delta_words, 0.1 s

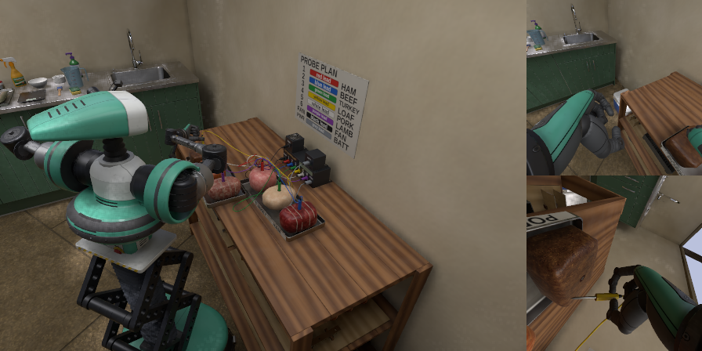R -303 757 1417, 86 33 39, -45 13 88, 0, tips 17 35 106, 27 55 107, 6 46 62, -10 44 56, -22 42 51. L -614 632 1404, 57 81 14, 29 -4 -96, 12, tips 17 -28 107, 17 -66 107, 7 -44 74, -10 -40 66, -21 -39 59. Base. Camera 905, 0 57 82, 100 0 0

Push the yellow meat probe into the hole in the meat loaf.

R right 1 down 4 close 1t504511494i495490494m500500500r500500500l500501500 L right 0 open 1t500501500i500500500m500500500r500500500l500500500 B500500500
